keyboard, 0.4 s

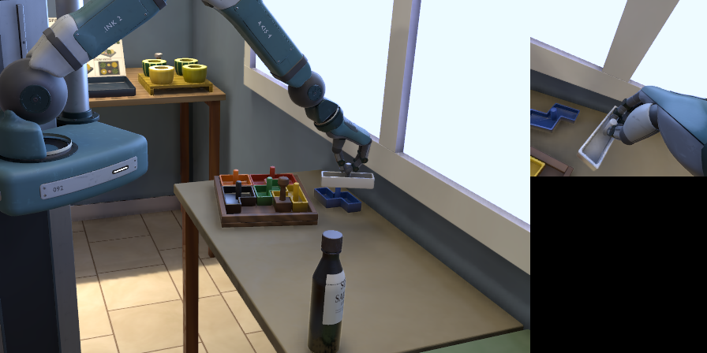R 207 491 1386, 0 96 27, 100 -2 8, 1, tips 16 36 124, 23 59 126, 6 45 124. Base. Camera 647, 1 35 94, 100 -4 0

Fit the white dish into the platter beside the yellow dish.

> a59 f1 w17 k1 q5 j1 x1
